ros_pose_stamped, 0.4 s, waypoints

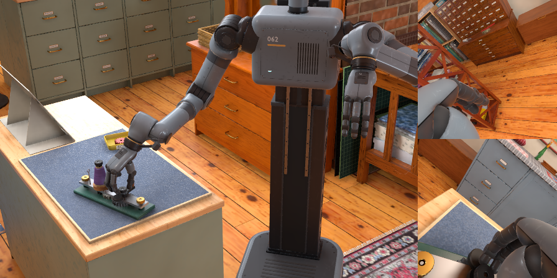R 473 -502 81, 0 0 -100, 77 -64 0, 28, tips 16 24 124, 25 69 125, 6 68 124, -13 41 63. L 555 213 431, 0 1 -100, -100 1 0, 96, tips 17 13 122, 29 -106 123, 6 -107 125, -18 -107 121. Base. Camera 1976 253 1094, -85 -26 -45, -27 96 -3
right_pose: {position: {x: 0.4727, y: -0.5019, z: 0.0815}, orientation: {x: -0.906, y: -0.423, z: 0.000, w: 0.002}}
right_gripper: {position: 0.0278}
right_thumb: {thumb_x: 0.0156, thumb_y: 0.0242, thumb_z: 0.1238}
right_index: {index_x: 0.0255, index_y: 0.0688, index_z: 0.1248}
right_middle: {middle_x: 0.0056, middle_y: 0.0680, middle_z: 0.1240}
right_ring: {ring_x: -0.0132, ring_y: 0.0408, ring_z: 0.0627}
left_pose: {position: {x: 0.5551, y: 0.2134, z: 0.4307}, orientation: {x: -0.704, y: 0.710, z: 0.004, w: 0.003}}
left_gripper: {position: 0.0960}
left_thumb: {thumb_x: 0.0169, thumb_y: 0.0127, thumb_z: 0.1219}
left_index: {index_x: 0.0291, index_y: -0.1060, index_z: 0.1235}
left_middle: {middle_x: 0.0056, middle_y: -0.1069, middle_z: 0.1246}
left_ring: {ring_x: -0.0180, ring_y: -0.1070, ring_z: 0.1210}
base: {forward: 0.0000, left: 0.0000, turn_left: 0.000}

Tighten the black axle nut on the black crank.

right_pose: {position: {x: 0.4739, y: -0.5021, z: 0.0827}, orientation: {x: -0.905, y: -0.426, z: -0.003, w: 0.002}}
right_thumb: {thumb_x: 0.0161, thumb_y: 0.0248, thumb_z: 0.1237}
right_index: {index_x: 0.0252, index_y: 0.0683, index_z: 0.1248}
right_middle: {middle_x: 0.0056, middle_y: 0.0690, middle_z: 0.1250}
right_ring: {ring_x: -0.0133, ring_y: 0.0403, ring_z: 0.0660}
left_pose: {position: {x: 0.5561, y: 0.2144, z: 0.4299}, orientation: {x: -0.704, y: 0.710, z: 0.004, w: 0.002}}
base: {forward: -0.0001, left: 0.0000, turn_left: 0.000}
